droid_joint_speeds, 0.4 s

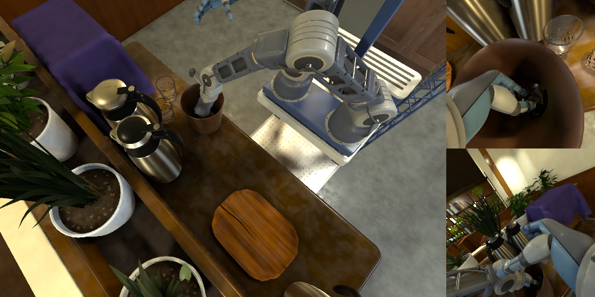R joints 78 -6 -16 140 81 86 -48, 392 -363 403, 79 60 -15, 60 -80 -2, 81, tips 13 -10 103, 18 89 104, 3 90 105, -11 90 102. L joints -40 41 21 100 -43 32 116, 521 -327 90, -31 -39 -87, -86 -27 43, 9, tips 12 -21 105, 13 -48 107, 5 -37 56, -8 -35 50. Torso joints 515. Camera 797 112 877, -25 -29 -92, -71 70 -3

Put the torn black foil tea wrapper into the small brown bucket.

[0.00, 0.00, 0.00, 0.00, 0.00, 0.00, 0.00, 0.00, 0.000, 0.000, 0.000, 0.000, 0.000, 0.000, 0.000, 0.000, 0.000, 0.000, 0.000, 0.000, 0.10, -0.07, 0.14, -0.03, 0.02, 0.13, -0.05, 0.38, 0.002, 0.017, -0.003, 0.001, -0.037, -0.008, 0.000, 0.000, 0.004, 0.000, 0.002, 0.005, -0.001]
